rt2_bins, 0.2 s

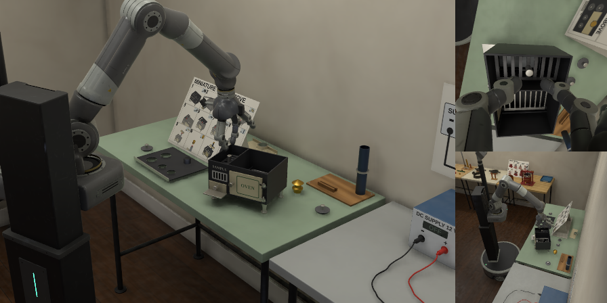R 576 -203 203, 10 0 -99, 99 2 10, 29, tips 0 -27 176, 30 124 157, 0 25 179, -30 124 157. Base. Camera -1129 -1229 1057, 78 47 -41, 52 -86 0

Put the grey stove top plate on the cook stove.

0 128 128 128 128 128 128 71 128 92 129 128 110 140 128 158 129 128 110 140 128 128 128
